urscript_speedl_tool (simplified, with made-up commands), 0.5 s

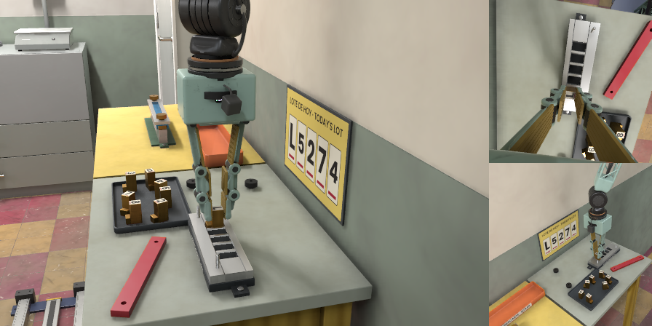R -48 377 791, -1 100 0, -97 -1 -25, 21. Camera 443, 0 35 94, 100 0 0

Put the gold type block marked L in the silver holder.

speedl(in_tool([0.002, -0.001, 0.006, 0.01, -0.01, 0.00]), a=5)
rq_move(231)
